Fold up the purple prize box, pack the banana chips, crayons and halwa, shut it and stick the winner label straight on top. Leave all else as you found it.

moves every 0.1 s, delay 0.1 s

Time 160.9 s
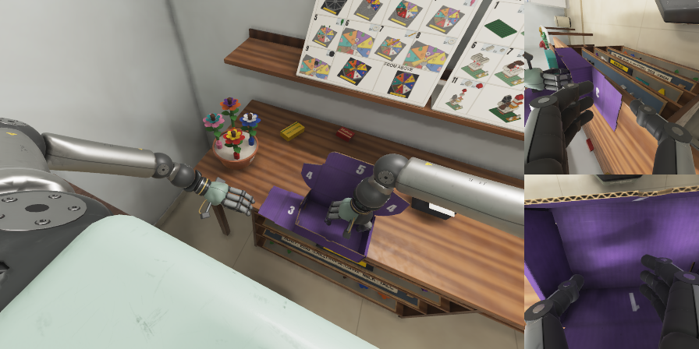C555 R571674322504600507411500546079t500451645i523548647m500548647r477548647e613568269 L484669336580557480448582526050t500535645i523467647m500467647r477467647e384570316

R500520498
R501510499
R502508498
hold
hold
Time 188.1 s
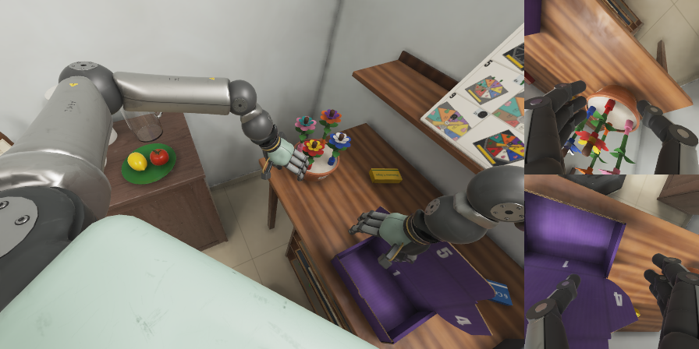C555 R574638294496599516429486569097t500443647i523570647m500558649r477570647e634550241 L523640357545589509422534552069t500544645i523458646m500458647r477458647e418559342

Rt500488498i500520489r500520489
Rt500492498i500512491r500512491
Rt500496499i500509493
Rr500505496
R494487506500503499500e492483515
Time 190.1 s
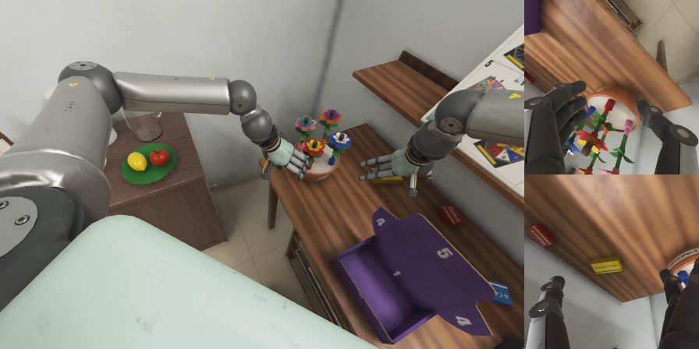C555 R605634343523594527404518522126t500424645i523603629m500574647r477603629e615528267 L523640357545589509422535552069t500544645i523458646m500458647r477458647e418559342

R536533512515485500500
R531539510519488503500e530544465
R525542508523492506500e527552461 Le502500501
R521544507525495508500
R515542513523498509500
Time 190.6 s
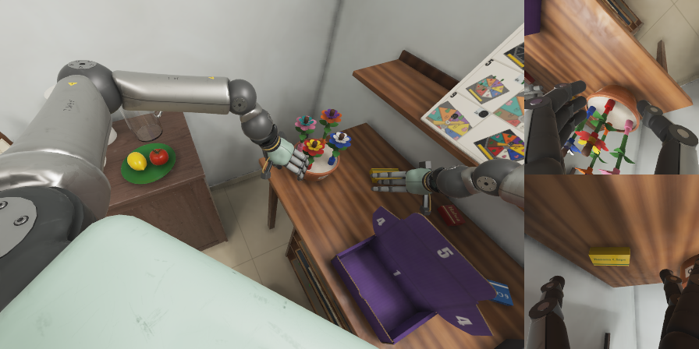C555 R622654350511580558401510505126t500424645i523603629m500574647r477603629e630549250 L523639357545589509422534552069t500544645i523458646m500458647r477458647e418558342

R509543519520499510500
R502529516514499508500
R498512506
hold
hold
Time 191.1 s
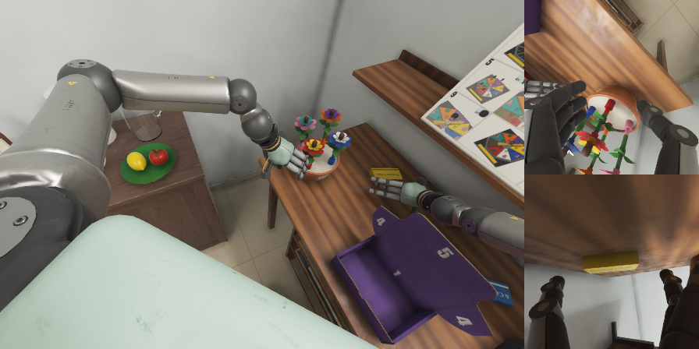C555 R625669357501565576400497504126t500424645i523603629m500574647r477603629e629570246 L523639357545589509422534552069t500544645i523458646m500458647r477458647e418558342

hold
hold
R500503514500501500500
R502506528
R501507533500502500500e475514531
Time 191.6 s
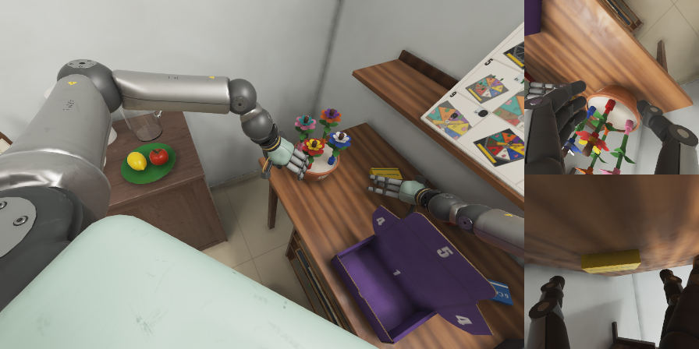C555 R626670362502564576400497505126t500424645i523603629m500574647r477603629e628571248 L523639357545589509422534552069t500544645i523458646m500458647r477458647e418558343

R502507530e474514529
R500510523e474516524
R501514514
R500515509501501500500
R500515505
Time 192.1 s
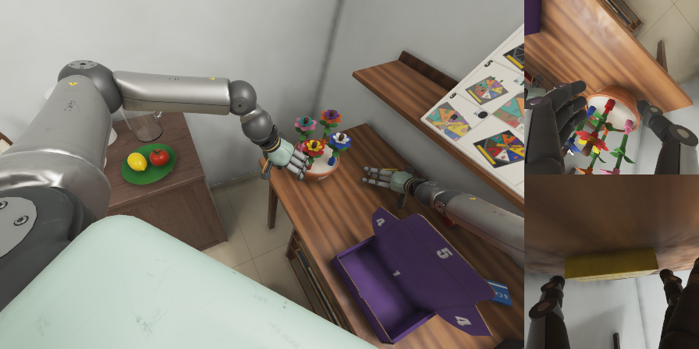C555 R627677375503565576400497506126t500424645i523603629m500574647r477603629e616580261 L523640357545589509422534552069t500544645i523458646m500458647r477458647e418559342

R499509502
R500502500
hold
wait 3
R500499498
R501499498
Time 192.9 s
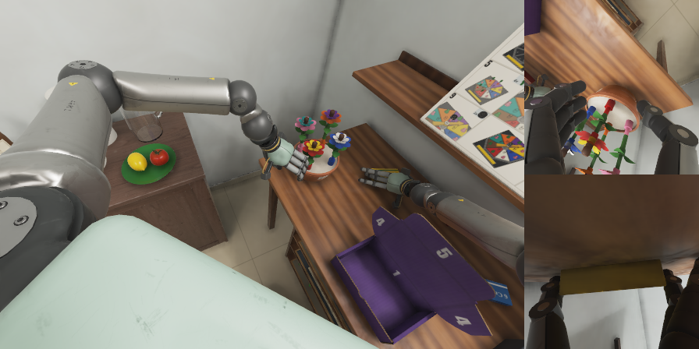C555 R627681376504564577400497507126t500424645i523603629m500574647r477603629e611585263 L523640357545589509422534552069t500544645i523458646m500458647r477458647e418559342

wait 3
Rt500504500m500496500
Rt500505500m500495500
Rt500505500
Rt500504500m500496500
Rt500504500m500496500
Rm500496500
Rt500503500m500496500
Rt500503500m500496500
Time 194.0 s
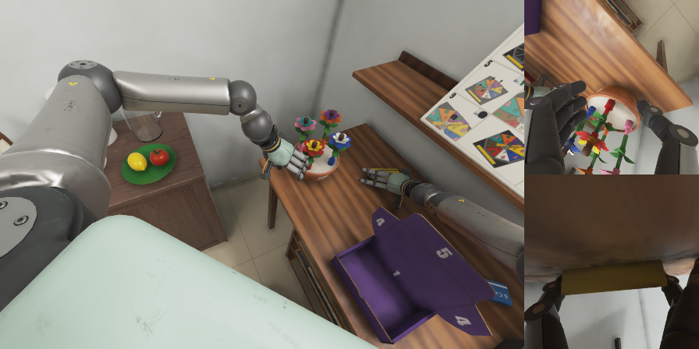C555 R627681376504564577400497507114t500433645i523603629m500565647r477603629e611585263 L523640357545589509422534552069t500544645i523458646m500458647r477458647e418559342

Rt500503500m500496500
Rt500503500m500500499
Rt500501501m500497501
Rt500506502i500497502m500488502r500496504
Rt500511503i500494505m500478503r500494505
Rt500513502i500494505m500478502r500494505
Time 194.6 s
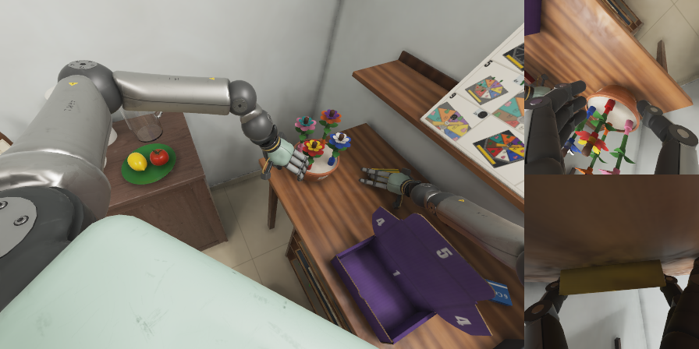C555 R627681376504564577400497507108t500435646i523601630m500561647r477601630e611585263 L523640357545589509422534552069t500544645i523458646m500458647r477458647e418559342

Rt500513501i500494505m500478501r500494505
Ri500494505m500478501r500494505
Ri500494505r500494505
Ri500494505r500494504
hold
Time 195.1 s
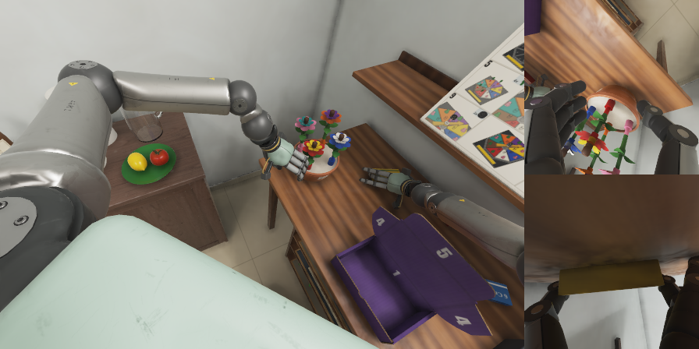C555 R627681376503564577400497507104t500438646i523598633m500559647r477592638e611585263 L523640357545589509422534552069t500544645i523458646m500458647r477458647e418559342

R496491496497501498500i500493505r500497502
R488477490491503495500i500491506r500496503
R481466486487504493500
R473464480483506492500i500494504r500498501
R467465477480508492500i500493504r500501499e496458518
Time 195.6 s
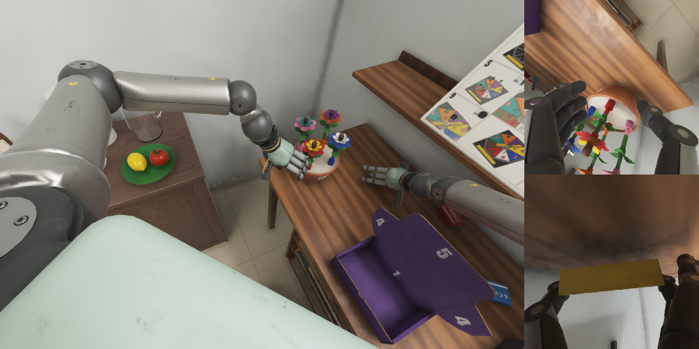C555 R622671371511574566401505512104t500438645i523589640m500559647r477587641e617573262 L523640357545589509422534552069t500544645i523458646m500458647r477458647e418559342

R464467476479509493500e485464525
R464470475479510494500e475474530
R463473475479512496500i500497501e467481533
R461474475481513498500e464485532
R458476475482516501500t500512502i500497501m500480501
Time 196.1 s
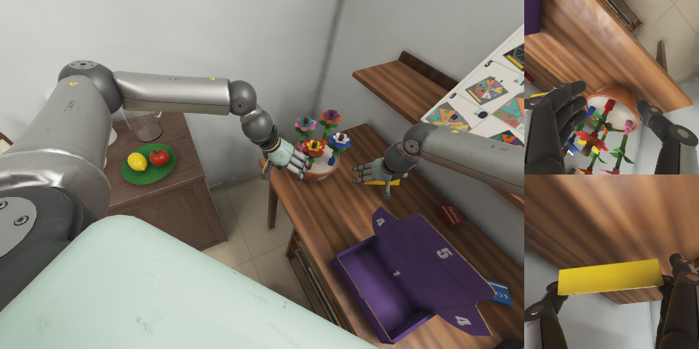C555 R603656357529591531406522525104t500437645i523581644m500559647r477584643e611555273 L523640357545589509422534552069t500544645i523458646m500458647r477458647e418559342

R458478475484518504500i500496501e462489526
R458481476487521507500e465483522 Le502498501
R459483476490523509500e471480516
R463486476492524511500e482484509 Le502504500
R467489475494525512500e492485503
